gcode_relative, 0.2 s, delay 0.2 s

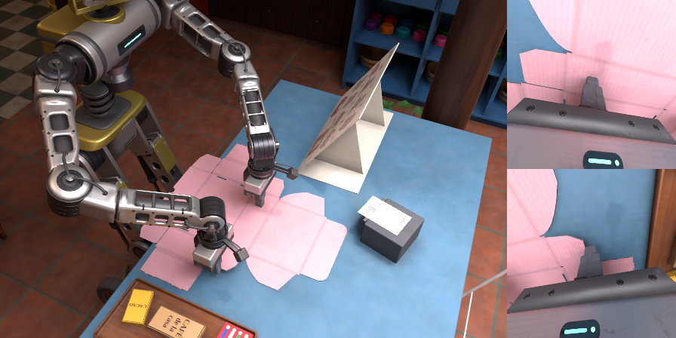R 488 -311 24, 0 2 -100, -4 -100 -2, 0. L 499 -61 15, 0 0 -100, -4 -100 0, 0. Base. Camera 826 -891 1023, -28 66 -70, 92 40 1

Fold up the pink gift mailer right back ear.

T1 G91 G1 X0.7 Y14.1 Z12.5 A5.0 B-0.1 C-0.2 S0.0
